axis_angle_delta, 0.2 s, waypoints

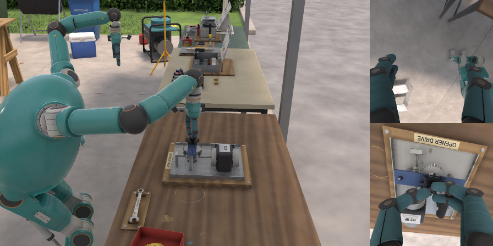R 573 -267 136, 0 0 -100, 9 100 0, 2, tips 0 -11 130, 12 8 131, -12 8 131. L 349 499 237, 0 0 -100, 0 -100 0, 126, tips 0 75 145, 12 -74 147, -12 -74 147. Base. Camera 240 -1543 829, 21 88 -44, 97 -23 0

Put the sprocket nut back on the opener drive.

right position: 0.0 0.1 -0.1; rotation: 0.00 0.00 -1.00 29.4; gripper: 0.0; thumb: 0.0 0.5 -0.3; index: 0.0 -0.5 -0.3; middle: 0.0 -0.4 -0.3
left position: 0.0 0.0 0.0
